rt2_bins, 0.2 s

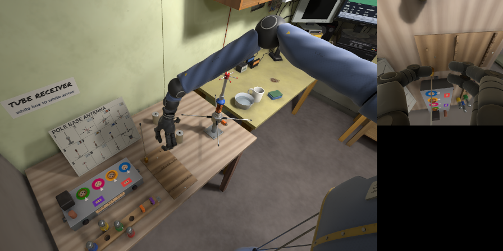R 871 -113 935, -2 31 -95, -95 30 12, 32, tips 0 -28 159, 15 26 160, -15 26 160. Base. Camera 421 382 1837, 35 -57 -74, -82 -57 6

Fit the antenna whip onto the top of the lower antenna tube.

0 145 147 100 131 122 141 202 128 128 128 128 128 128 128 128 128 128 128 128
